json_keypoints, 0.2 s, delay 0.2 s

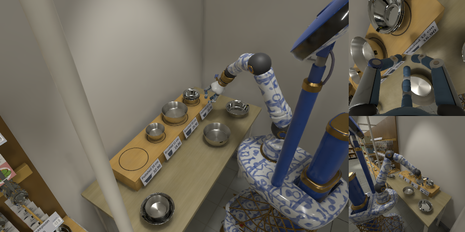R 562 20 181, 41 25 -88, -74 -47 -48, 24, tips 0 -20 147, 17 10 146, -17 10 147. Camera -367 872 1107, 65 -41 -65, -57 -82 -5
{"arm": {"points": [512.3, -10.5, 286.0, 578.3, 29.8, 191.6, 545.7, 9.4, 170.3], "thumb": [0.0, -20.3, 147.0], "index": [17.2, 9.9, 146.3], "middle": [-17.1, 9.9, 146.8]}}

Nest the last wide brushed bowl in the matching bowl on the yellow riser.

{"arm": {"points": [445.0, -29.3, 260.5, 499.4, 29.7, 168.6, 474.1, 0.9, 145.9], "thumb": [0.0, -20.1, 146.8], "index": [17.3, 10.1, 146.4], "middle": [-17.7, 10.3, 146.6]}}
